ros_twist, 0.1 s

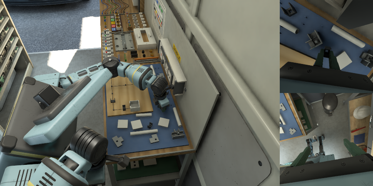R 331 -279 339, 0 0 -100, 0 -100 0, 110. L 663 206 55, 17 5 -98, 27 -96 0, 17. Base. Camera 417 -559 1009, 10 69 -72, 99 -13 1

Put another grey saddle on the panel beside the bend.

right_twist: {linear: {x: 0.000, y: 0.000, z: 0.000}, angular: {x: 0.00, y: 0.00, z: 0.00}}
right_gripper: {position: 0.110}
left_twist: {linear: {x: -0.094, y: 0.186, z: 0.061}, angular: {x: 0.01, y: 0.02, z: -0.16}}
left_gripper: {position: 0.008}
cmd_vel: {linear: {x: 0.000, y: 0.000}, angular: {z: 0.00}}
